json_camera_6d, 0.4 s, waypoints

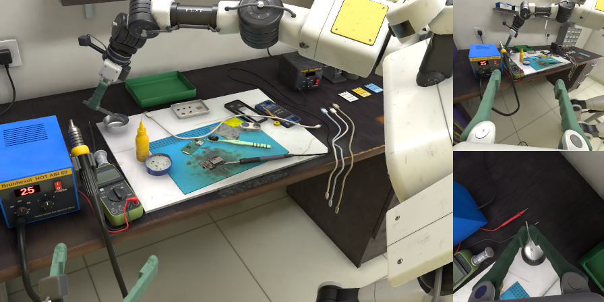R -375 -135 1230, -53 68 51, -1 -60 80, 2. L -182 167 661, 4 -42 91, 99 14 3, 124. Camera 1517, 8 -79 -60
{"right": {"position": [-0.375, -0.135, 1.230], "rotation": [-0.850, -0.418, -0.321, -0.005, -0.603, 0.798], "gripper": 0.002}, "left": {"position": [-0.182, 0.167, 0.661], "rotation": [0.136, -0.897, -0.421, 0.990, 0.138, 0.025], "gripper": 0.124}}

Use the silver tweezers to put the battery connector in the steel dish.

{"right": {"position": [-0.372, -0.125, 1.238], "rotation": [-0.850, -0.417, -0.323, -0.006, -0.604, 0.797], "gripper": 0.000}, "left": {"position": [-0.182, 0.167, 0.660], "rotation": [0.136, -0.896, -0.422, 0.990, 0.138, 0.025], "gripper": 0.124}}
